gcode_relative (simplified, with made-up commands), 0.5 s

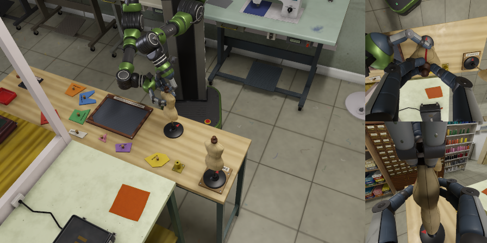R 689 -26 240, 65 74 -17, 75 -66 -1, 42, tips 0 -31 145, 12 29 146, -12 29 146. L 691 -22 304, -1 0 -100, 60 80 0, 12, tips 0 15 143, 12 -10 145, -12 -18 146. Base. Camera 1709 183 1338, -62 -10 -78, -5 100 -8

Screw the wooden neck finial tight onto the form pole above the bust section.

T1 G91 G1 X0.0 Y0.4 Z0.0 A0.0 B0.0 C0.0 S27.8
T2 G91 G1 X1.6 Y1.4 Z-0.3 A-0.3 B0.0 C-44.6 S0.0
T2 M100 (thumb) 0.0 0.9 1.1
T2 M100 (index) 0.0 -1.2 0.6
T2 M100 (middle) 0.0 1.5 -0.5
